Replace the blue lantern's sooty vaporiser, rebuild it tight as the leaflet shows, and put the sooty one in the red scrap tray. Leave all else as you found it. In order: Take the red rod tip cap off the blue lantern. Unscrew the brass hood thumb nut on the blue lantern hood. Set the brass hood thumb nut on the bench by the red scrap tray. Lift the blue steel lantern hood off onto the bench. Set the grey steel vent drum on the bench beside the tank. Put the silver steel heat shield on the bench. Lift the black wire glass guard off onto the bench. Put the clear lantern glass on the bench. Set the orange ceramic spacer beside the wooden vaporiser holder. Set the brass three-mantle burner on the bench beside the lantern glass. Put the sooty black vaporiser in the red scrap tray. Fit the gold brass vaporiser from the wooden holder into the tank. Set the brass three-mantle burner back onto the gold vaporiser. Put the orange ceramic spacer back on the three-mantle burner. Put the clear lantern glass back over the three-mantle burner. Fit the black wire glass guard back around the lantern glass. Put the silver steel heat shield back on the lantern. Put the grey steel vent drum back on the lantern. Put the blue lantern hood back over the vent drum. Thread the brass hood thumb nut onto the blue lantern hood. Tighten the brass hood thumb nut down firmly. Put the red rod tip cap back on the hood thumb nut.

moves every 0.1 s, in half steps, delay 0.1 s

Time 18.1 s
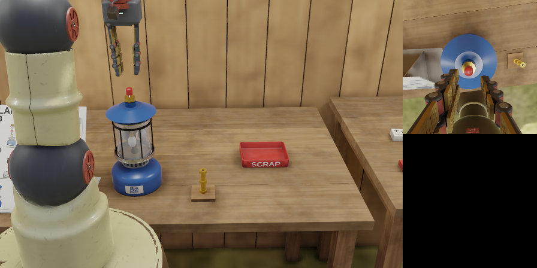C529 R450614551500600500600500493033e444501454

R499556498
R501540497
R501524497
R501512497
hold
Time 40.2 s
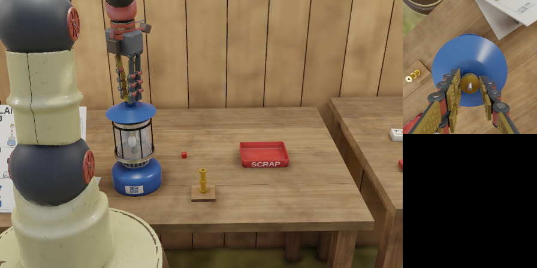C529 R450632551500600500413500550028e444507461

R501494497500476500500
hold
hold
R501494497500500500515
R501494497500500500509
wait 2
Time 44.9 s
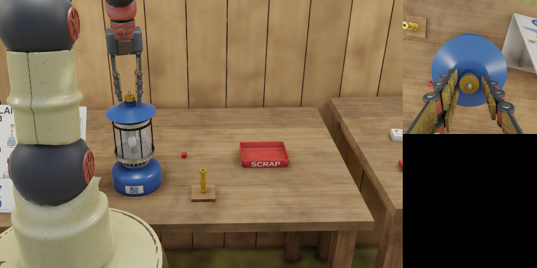C529 R449632551500600500402500480035e444507461

hold
hold
hold
hold
R499496498500492500500
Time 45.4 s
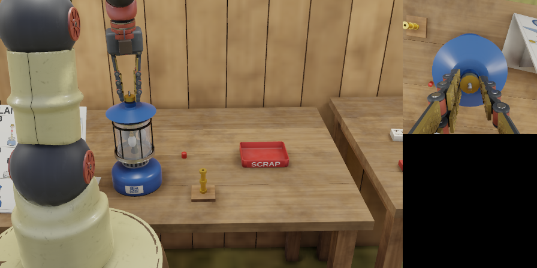C529 R450632551500600500402500480028e444507461

R499496498500454500500
R501496497500412500500
R501496497500392500500
R501496497502390499500
R501496497502390499500
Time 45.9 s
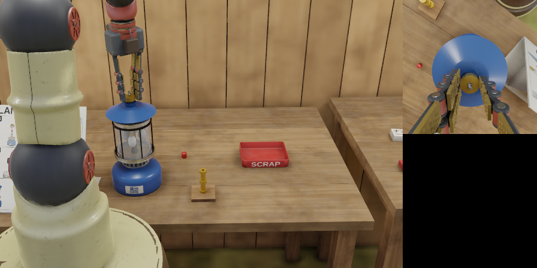C529 R450632551500600499426499433028e444507461

R501496497500388500500
R501496496500388500500
R501496496502390499500
R501496496502390499500
R501496496500388500500
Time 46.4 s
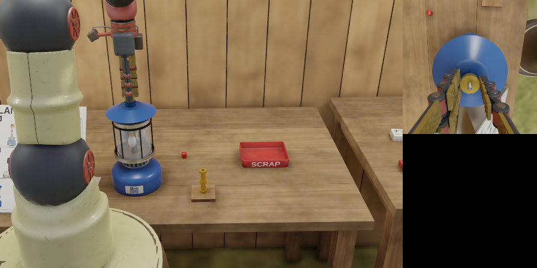C529 R450632551500600500519500402028e444507461

R501496496500388500500
R501496496500390500500
R501496496499390498500
R501496497499388498500
R501496497499388498500
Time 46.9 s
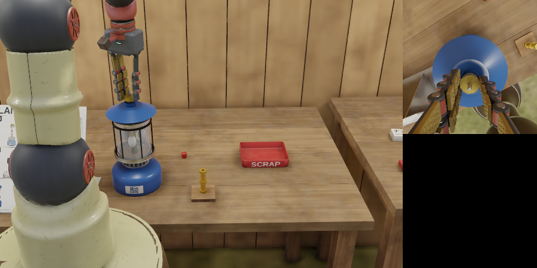C529 R450631551500600500594500465028e444507461

R501496497499390498500
R501496497499390498500
R501496497499388498500
R501496497499388498500
R501496497502390499500
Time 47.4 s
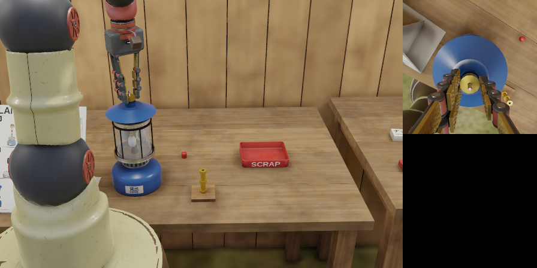C529 R450631551500600500578500563028e444507461

R501496497502390499500
R501496497502390499500
R501496497501388497500
R501496497502388499500
R501494497502390499500
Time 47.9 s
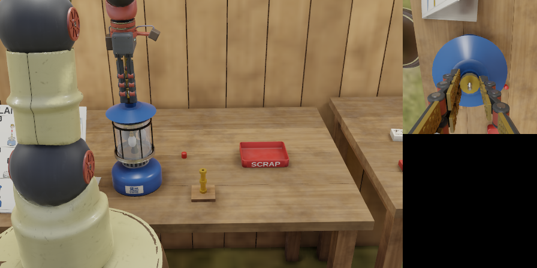C529 R450631551500600500487500599028e444507461

R501494497500390500500
R501494497502388499500
R501494497502396499500
R501494497500434500500
R501494497500476500500
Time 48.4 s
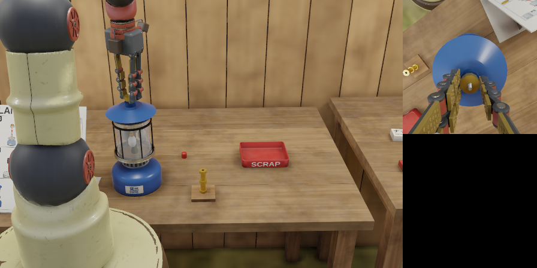C529 R450631551500600500409500542028e444507461

hold
hold
R501494497500500500515
R501494497500500500509
hold
hold
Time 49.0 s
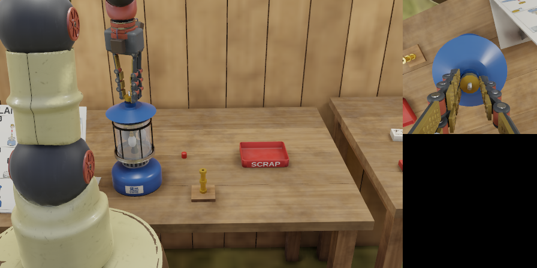C529 R450631551500600500405500532031e444507461

hold
hold
R502498499500526500500
R502496499500568500500
R501496497500600500500
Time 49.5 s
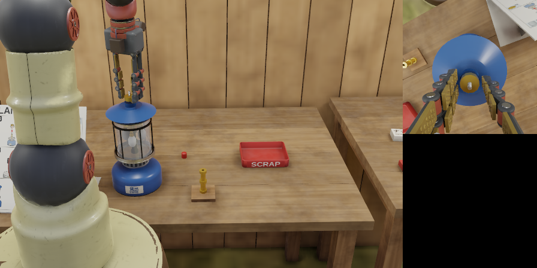C529 R450631551500600500410500545037e444507461

R501498497501610502500
R501498497501610502500
R503496497500610500500
R501496497500610500500
R501498497500612500500
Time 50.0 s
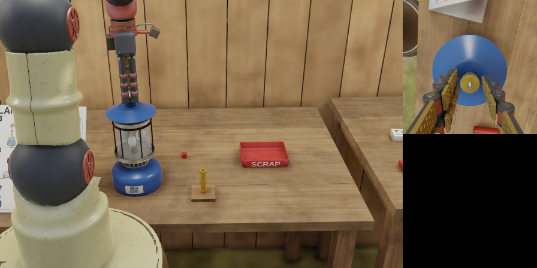C529 R450631551500600500490500599037e444507461

R501498497500612500500
R503498497500610500500
R503496497500610500500
R501496497501610502500
R501498497501612502500
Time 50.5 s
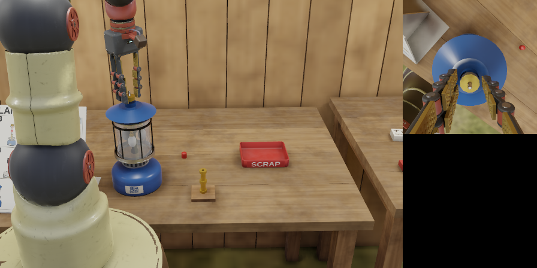C529 R450631551501600500580499560037e444507461

R503498497500612500500
R503498497500610500500
R501496497501610502500
R501498497501610502500
R501498497501610502500
